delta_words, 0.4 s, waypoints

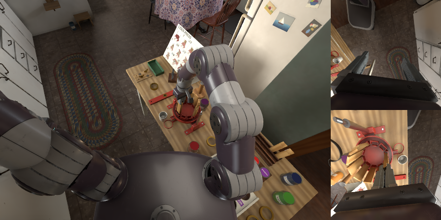R 93 725 479, 0 100 0, -87 0 -50, 7. L -437 591 199, 0 100 0, -100 0 0, 94. Base. Camera 962, 0 87 50, 100 0 0

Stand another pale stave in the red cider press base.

R left 1 down 10 near 1 ccw 1 close 7 L right 0 B500500500
